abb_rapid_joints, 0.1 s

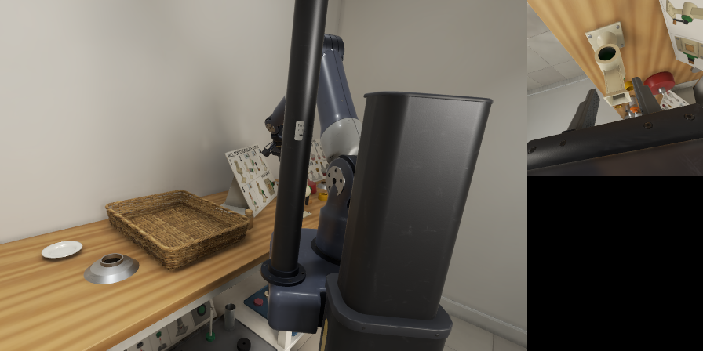R joints -22 41 81 -41 47 85, 609 111 1009, 44 -33 -83, 61 79 0, 50. Torso joints 550. Base. Camera -557 197 1252, 97 2 -24, 4 -100 8
MoveAbsJ [-22.4,41.3,80.8,-40.5,47.2,85.3], vmax, fine, tool0;
g_MoveTo 50.4;
Set_torso [550.4];
Set_base [0.0,0.0,0.0];

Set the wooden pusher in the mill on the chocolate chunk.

MoveAbsJ [-25.5,41.6,81.4,-30.2,49.2,81.3], vmax, fine, tool0;
Set_base [-0.1,0.1,0.0];
